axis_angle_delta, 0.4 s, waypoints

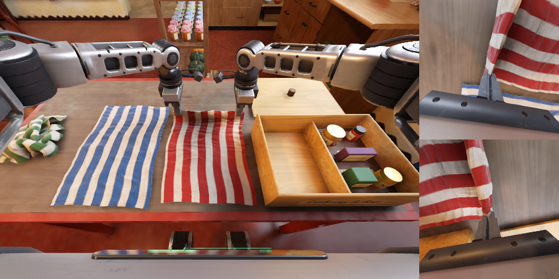R 535 -109 844, 1 0 -100, 100 0 1, 2. L 541 118 844, 0 0 -100, -100 0 0, 2. Base. Head 0 54. Camera 113 0 1257, 58 0 -81, 0 -100 0

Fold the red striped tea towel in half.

right position: -3.4 0.0 4.0; rotation: -0.12 0.97 0.22 0.2; gripper: 0.3
left position: -3.3 -0.1 3.9; rotation: -0.47 0.84 0.29 0.1; gripper: 0.3
head: 0.0 -0.1
